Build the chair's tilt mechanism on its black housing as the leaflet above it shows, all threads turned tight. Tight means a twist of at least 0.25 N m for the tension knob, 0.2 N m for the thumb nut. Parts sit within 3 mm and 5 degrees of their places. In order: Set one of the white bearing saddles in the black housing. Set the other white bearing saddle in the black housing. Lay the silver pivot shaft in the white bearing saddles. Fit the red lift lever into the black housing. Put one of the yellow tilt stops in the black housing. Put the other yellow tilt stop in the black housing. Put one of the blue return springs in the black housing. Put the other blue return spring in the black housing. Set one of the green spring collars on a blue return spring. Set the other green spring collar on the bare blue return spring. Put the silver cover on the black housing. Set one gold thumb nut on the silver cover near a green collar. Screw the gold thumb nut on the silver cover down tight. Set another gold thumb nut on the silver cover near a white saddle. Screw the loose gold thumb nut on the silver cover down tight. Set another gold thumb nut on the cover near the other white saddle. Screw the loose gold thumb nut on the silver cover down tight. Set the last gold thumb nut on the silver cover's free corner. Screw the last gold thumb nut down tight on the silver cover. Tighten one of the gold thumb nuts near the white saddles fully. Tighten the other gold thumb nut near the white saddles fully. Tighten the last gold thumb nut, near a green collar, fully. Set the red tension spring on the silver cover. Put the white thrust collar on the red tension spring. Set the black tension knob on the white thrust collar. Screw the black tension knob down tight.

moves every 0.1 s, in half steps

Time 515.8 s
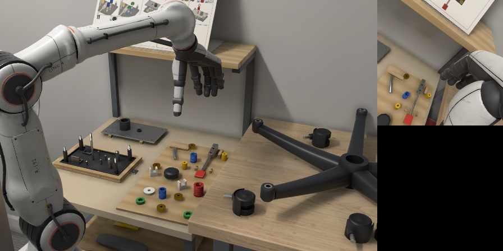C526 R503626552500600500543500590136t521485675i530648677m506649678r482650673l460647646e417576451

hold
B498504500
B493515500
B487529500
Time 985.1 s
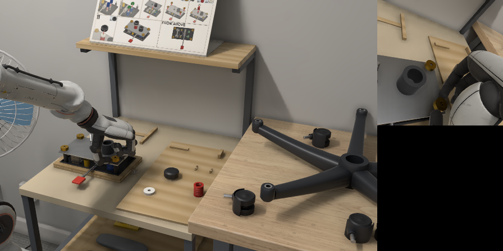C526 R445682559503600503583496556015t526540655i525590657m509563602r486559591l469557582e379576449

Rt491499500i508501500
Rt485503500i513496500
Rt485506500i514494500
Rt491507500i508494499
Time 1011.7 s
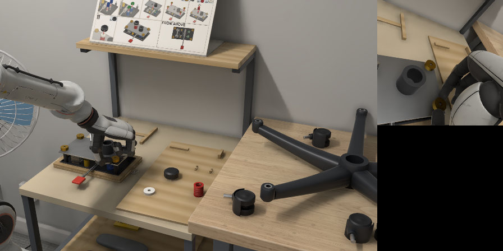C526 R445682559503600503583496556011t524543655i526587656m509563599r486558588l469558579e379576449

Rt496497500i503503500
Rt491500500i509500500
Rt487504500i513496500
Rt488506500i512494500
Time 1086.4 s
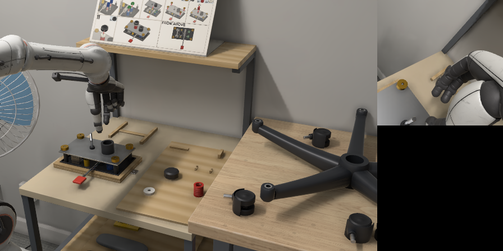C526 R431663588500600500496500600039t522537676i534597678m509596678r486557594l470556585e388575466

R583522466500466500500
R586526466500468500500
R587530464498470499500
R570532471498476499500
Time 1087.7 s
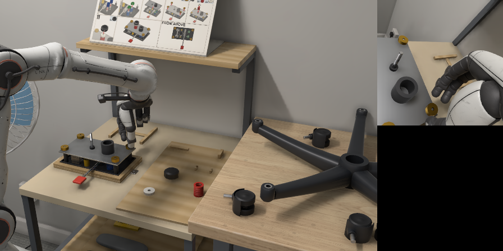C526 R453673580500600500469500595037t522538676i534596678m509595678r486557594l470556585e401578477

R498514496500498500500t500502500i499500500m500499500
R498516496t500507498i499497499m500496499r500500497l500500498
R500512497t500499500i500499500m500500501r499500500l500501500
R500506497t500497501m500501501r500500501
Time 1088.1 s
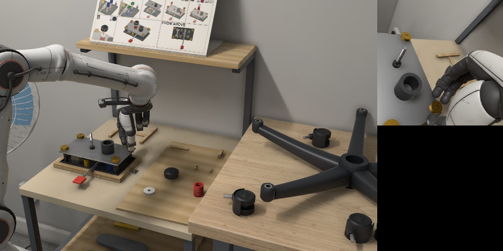C526 R453677579500600500468500595031t522542675i533594677m509593677r486557592l469556583e402579478

Rr500500502l501500501
R498500499i500500501
Rt500504500i500498501m500495500
Rt500506500i500497501m500494500
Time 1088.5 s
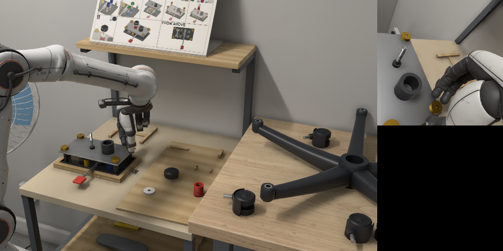C526 R453677580500600500468500595032t522540677i533594678m509592678r486557594l470556585e402579478

Rt500506500i500495500m500494500
Rt500505500i500494500m500494500
Rt500500499i500493500m500494500
R500502497500500500500i500494500m500494500
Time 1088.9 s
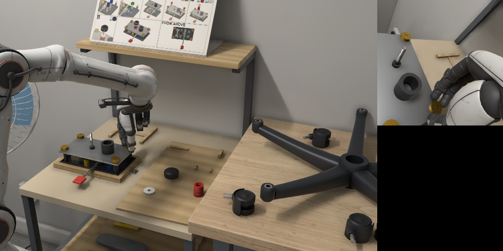C526 R453677580500600500468500595023t521543677i534587679m509585679r486557594l470556585e402579478

Ri500493499m500499499
Ri500493499
Rt500502500i500497499m500496498
Rt502515496i498492497m500490496r500500497l500500498
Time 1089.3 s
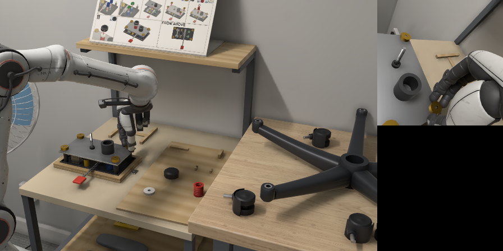C526 R453677580500600501468499595019t521544676i534584678m509584678r486557594l470556585e402579478

Rt503527492i497486495m499484494r500500496l500500496
Rt503530489i497483494m499482492r500500496l501500496
Ri497484494r500500496l501501496
Rt503529489i497483494m499483492r500500496l501501496
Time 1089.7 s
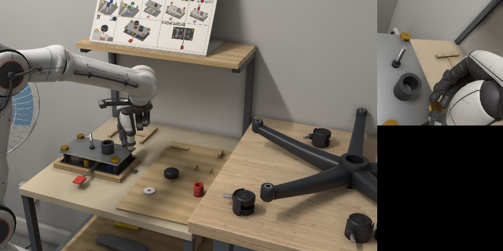C526 R453677580500600501468499595013t522548675i534583678m509582678r486557588l470556579e402579478

Rr500501496
Rr500501496l500501497
Rr499501496l500501497
R498502496500502500500
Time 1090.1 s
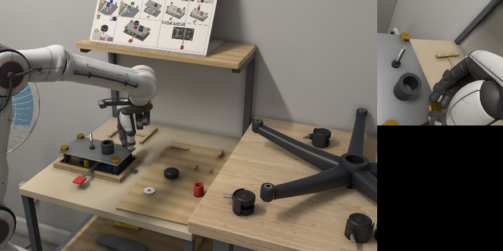C526 R453677580500600501469499595013t522548675i534582678m509582678r486558583l470558575e402579478

R498502496500514500500r499501497l500501497
R498502496500526500500
R498502496500532500500r500502498l500501498
R498502496498532499500
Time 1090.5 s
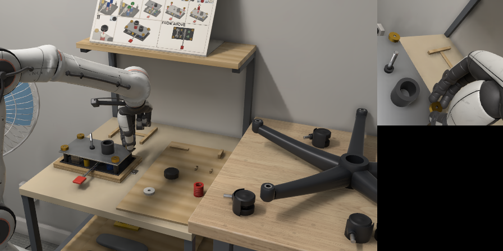C526 R453677580500600501487499599012t519548675i535581678m509583678r486559580l469559573e398577475

R500502497498532499500
R501502496500532500500t507528489i496485494m499481491r500502499
R501502496500532500500
R501502496498532499500t510528490
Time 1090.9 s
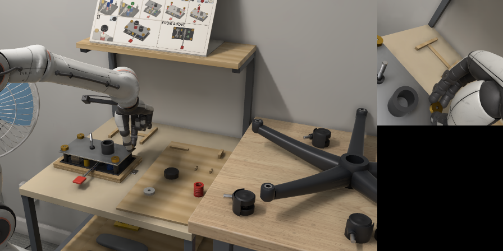C526 R453677580499600501510499599012t516548675i535580677m510584678r486561579l469559572e394576471

R501504496498534499500
R501504496498532499500t512529489
R501504493498522499500
R502504494500516500500
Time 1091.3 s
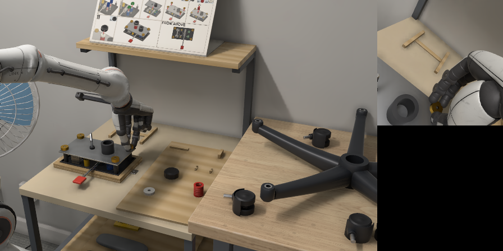C526 R453677580500600501528499596012t516549675i535580677m510584678r486561579l469559572e391576468

R502504494500514500500t513529490m498479490
R500498497500498500500
Rt515529489
hold
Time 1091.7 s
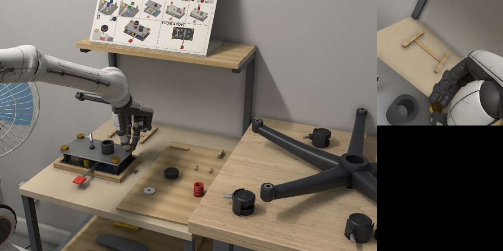C526 R453676580500600501527499596013t518548675i535581678m509583678r486561579l469559572e391576468

hold
hold
R500498497500512500500
R500498497500522500500t513529489i496485494
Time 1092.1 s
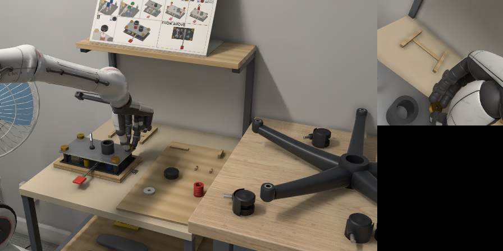C526 R453676580500600500532499595013t518548675i535581678m509583678r486561579l469559572e390576468

R498498499500524500500
R500500497500524500500
R500500497500526500500t514529489
R500500497500524500500
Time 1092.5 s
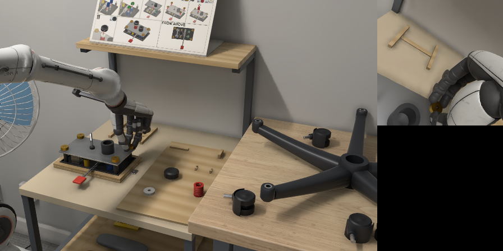C526 R453676580500600501548500588013t517548675i535581678m509584678r486561579l469559572e389575467

R500500497500516500500
R500498497500498500500t516530489m498478490
hold
hold
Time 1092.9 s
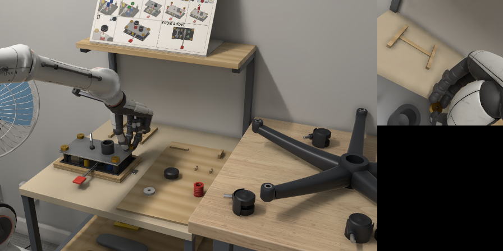C526 R453676580500600500548500588013t518548675i535581678m509584679r486561579l469559572e389575467

Rt517529489i496484494m499478489
hold
Rt515525491i496487495m498481491
R498500499t504511497i498494498m498492497
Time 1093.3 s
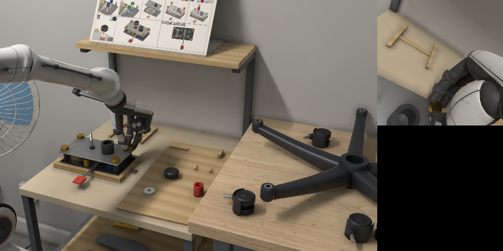C526 R453676580500600500548500588013t520548675i535581678m509584679r486561579l469559572e389575467

Rt498500500i499500500m499500500
Rt498499500i500501500m501501500
Rt500499500i500502500m500502500
Rt500498500m500502500
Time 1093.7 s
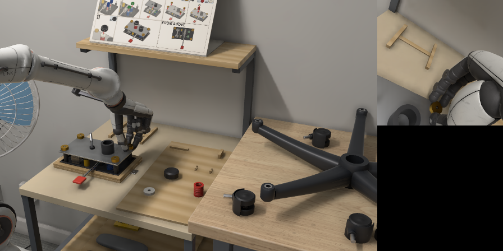C526 R453676580500600501548500588018t518546675i535583678m509586679r486561579l469559572e389575467

Rt501496500i500505500m500505500r500500501l500500501
Rt502489500i500514499m500512499r500499502l500499502
Rt503491501i500515499m500513499r500497508l501497508
Rt502496501i499508500m500507499r500498505l501498505
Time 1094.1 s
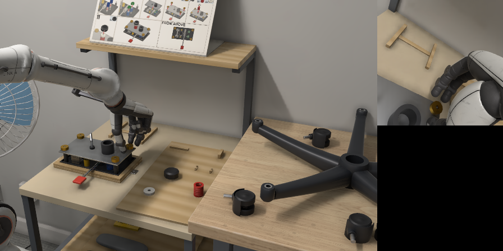C526 R453676580500600501549500587041t520536676i535598677m509598678r486559585l469557577e389575467

Ri499501501m500500501r500496506l502497505
Rt501501500m500497500r500497505l501498504
Rt501501500i499498500m500498500
Rr500500503l500500502
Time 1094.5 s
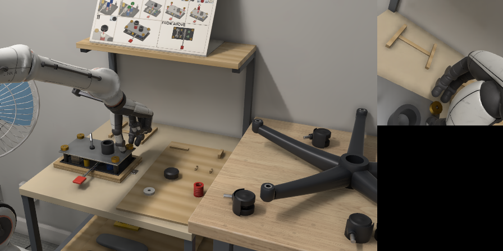C526 R453676580500600500549500587038t521537676i533596678m509597678r486556591l470554583e389575467

Rr500501502l500501502
hold
R500486500r500501502l500501502
R500472500t501497501i500502500m500502500
R500470497i500503500
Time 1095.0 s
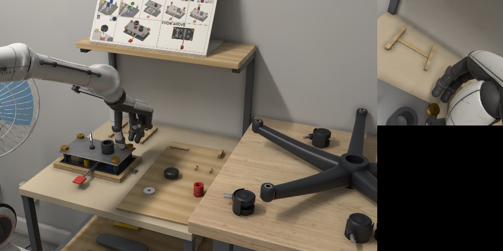C526 R453673580500600501549500587041t521535677i533597678m509598678r486557594l469556585e388575466

R500482497t500498500
R500492500
R500496500
hold
hold
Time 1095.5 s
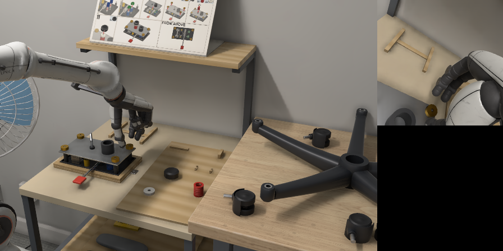C526 R453671580500600501549500587043t521534677i533599678m509598678r486557594l469556585e388575465

Rt500499500i500501500
Rt500491502i499511503m499490494
Rt499474503i495528503m498471472
Rt500460500i492539499m499468450
Rt501467498i492531497m501479443
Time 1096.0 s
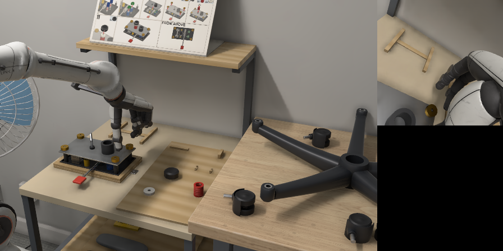C526 R453671580500600501549500587069t521508680i528628681m507569646r486557594l469556585e388575465

Rt501476496i493520496m502492464
Rm501499483
Rm500500493
hold
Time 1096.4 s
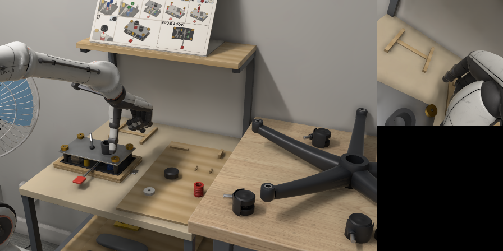C526 R453671580500600501549500587099t522485675i522647677m509562607r486557594l469556585e388575465

Rm500500498
hold
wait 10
R500478497t500507501i500497501
R505458494t500513501i500492501
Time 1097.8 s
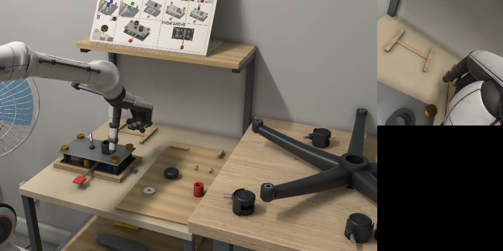C526 R453670580500600500549500587096t522486676i522646677m509562606r486557594l469556585e388575465

R529448473500492500500t500515501i500488501
R555456450499482502500t500513500i500489500
R568480437497476503500t499513500i499489500
R572506436496472502500t499513500i499488500
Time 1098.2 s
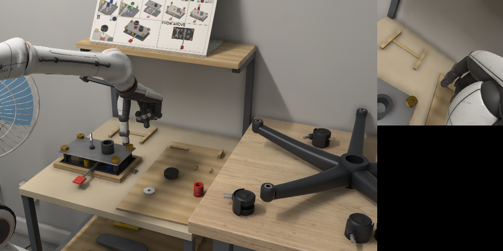C526 R462661571500600500539501592070t522505677i521630678m509562606r486557594l469556585e387575463

R574526434496468502500t500513500i500488500
R575532433496462502500t500511499i500489500
R575536433494460500500t500509495i500489495
R578538430493456499500t500509489i500488488
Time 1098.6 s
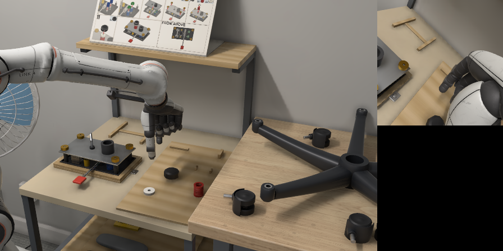C526 R479668557499600496512504599046t521521675i521614677m509562606r486557594l469556585e398576469

R583542424493454499500t501509484i502488481
R585544421494456500500t500503491i502490484
R584544422493458499500t501504490i501497492
R576540428493466499500t501506494i500498499
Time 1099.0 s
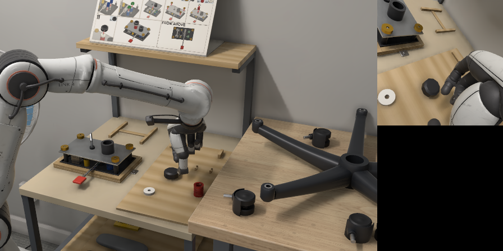C526 R497677540502600493479507597030t522529660i523600657m509562606r486557594l469556585e417582473

R564534439494474498500t501505496i500499500
R548524454496484499500t501502498
R528514471496492499500
R511506488
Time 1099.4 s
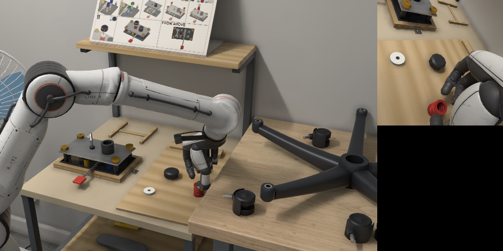C526 R508683530503600491465509593025t524534655i523599657m509562605r486557594l469556585e428588474

R501500496
hold
hold
hold
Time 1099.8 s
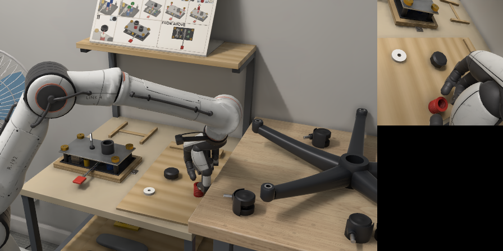C526 R509683529503599490465510593025t524534655i523599657m509562605r486557594l469556585e428588474

hold
hold
R497496500
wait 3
R502500504500498500500t500501500
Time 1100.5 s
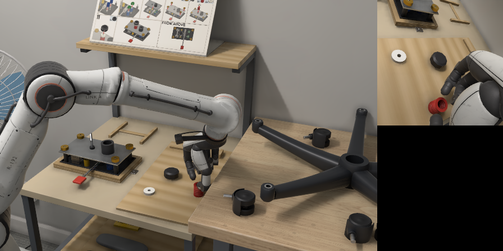C526 R509683529504599490465510593025t524534655i523599657m509562605r486557594l469556585e428588474

R505500510
R508508515500498500500
R508518515502496501500
R505526510
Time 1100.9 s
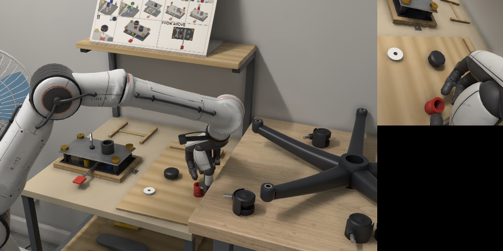C526 R510685532503599490463510592024t524535655i523599657m509562605r486557594l469556585e431590476

R500526503
R497520500
R498512499
R498504499
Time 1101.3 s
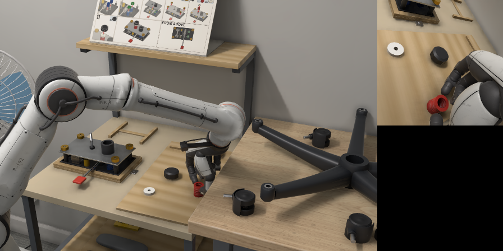C526 R511690533503600491463510592024t524535655i523599657m509562605r486557594l469556585e433591477

R498500499501500498500
hold
Rt500503500i501497499
Rt500505500i501494500
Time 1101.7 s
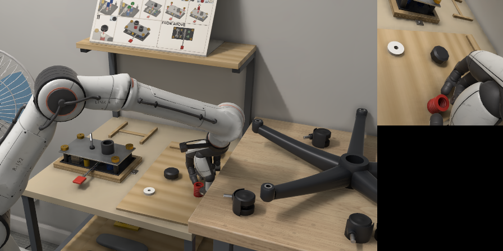C526 R511690533504600491463510592023t524536655i524598657m509562605r486557594l469556585e433591476

hold
Rt500503500i500495500
Ri500495500
Rt500502500i500495500
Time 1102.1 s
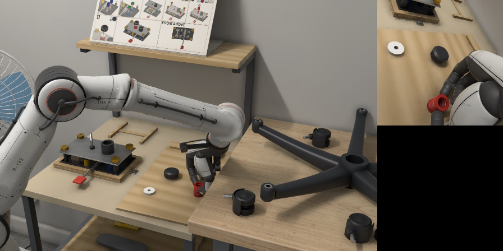C526 R511690533504600491463510592015t524541655i524592657m509562605r486557594l469556585e433591476

Rt500502500i500495500
Rt500503500i500500499
Rt500499500i500499499
Rt501501499i501496498m500500499r499500499l501500499
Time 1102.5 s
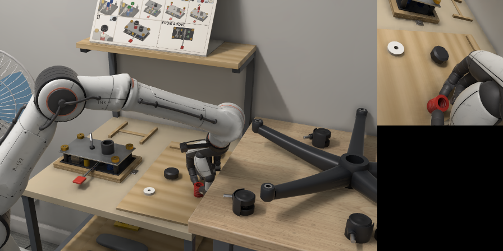C526 R511690533504600491463510592013t524542655i525590657m509562605r486557594l469556585e433591476

Rt500504498i501493498m500500496r500500496l501500496
Rt500507497i501492497m500500495
Rm500500495r500500496l501501496
Rt501507498i501493498m500500495r500500496l501501496
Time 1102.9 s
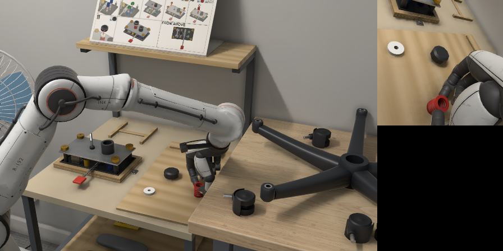C526 R511690533504600491463510592010t524543653i525587656m509562599r486557589l470556580e433591476

R498498499m500500496r500500496
Ri501493497m500500496r500501496l500501497
Rm500500496r499501496l500501497
R498498499m500500496r499501496l500501497
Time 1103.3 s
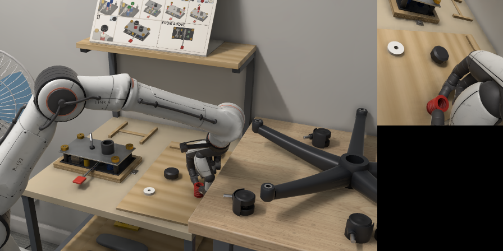C526 R511690532504600491463510592010t524543654i525587657m509562594r486557583l470558576e433591476

R498490499m500501496r500501497l500501497
R496480502
R482478508m500502498r500502498l500501498
R466482518
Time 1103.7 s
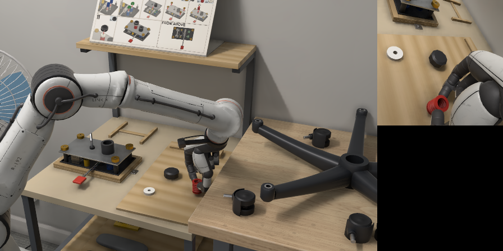C526 R508687534504600491463510592011t524543654i525587657m509564590r486559580l469559573e431590476

R440478532
R421470542m500500499r499502499
R407466549502498501500
R403466550
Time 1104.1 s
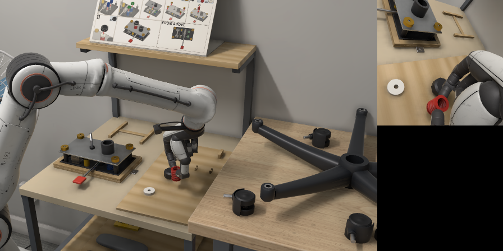C526 R491681543504600492462509592011t524543654i525587657m509564589r486561579l469559572e420584476

R401466552
R401466552503498503500
R404466552
R403466553
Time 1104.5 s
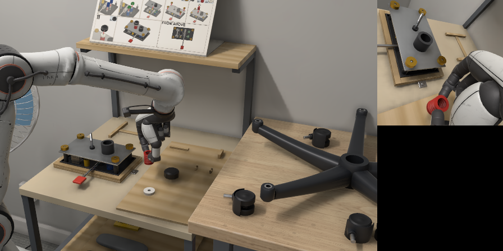C526 R470674555504600492462508592011t524543654i525587657m509564589r486561579l469559572e406579474

R404466552503498503500
R404466552
R403464550
R406466550503500503500
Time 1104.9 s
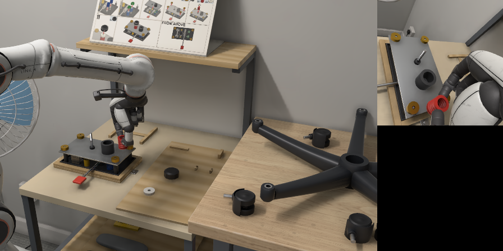C526 R449667566503600493461508592011t524543654i525587657m509564589r486561579l469559572e396576471

R404466552
R407468551504498501500
R411472547
R422480541
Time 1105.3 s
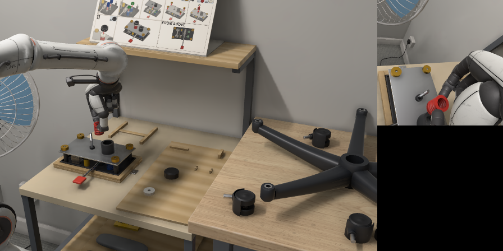C526 R429661577503600494460506591011t524543654i525587657m509564589r486561579l469559572e390575468

R447496528503500503500
R473508516
R489510506
hold
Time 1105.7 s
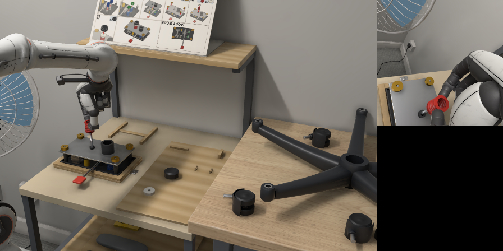C526 R423662581502600495460505591011t524543654i525587657m509564589r486561579l469559572e389575468

hold
hold
hold
R501498498
R503498497
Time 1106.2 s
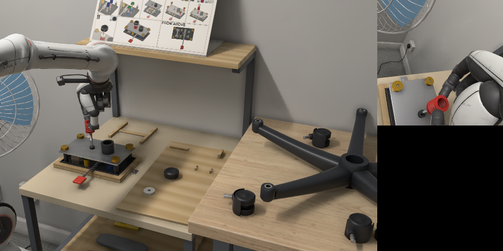C526 R423662581502600496460505592011t524543654i525587657m509564589r486561579l469559572e389575467

R504498498
hold
hold
R500498497
hold
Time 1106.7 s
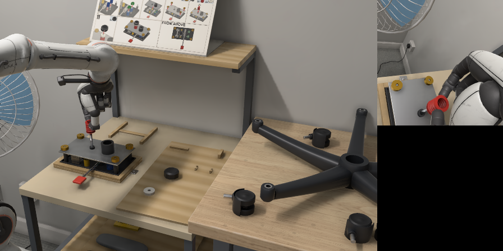C526 R423662581502600496460505592011t524543654i525587657m509564589r486561579l469559572e389575468

R500506497
R500518500
R500526500
R498528499499500502500
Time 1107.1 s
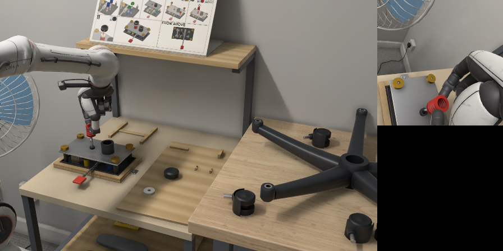C526 R423667581502600495460505592011t524543654i525587657m509564589r486561579l469559572e389576468

R500528497
R500528500
R498520499
R500508497
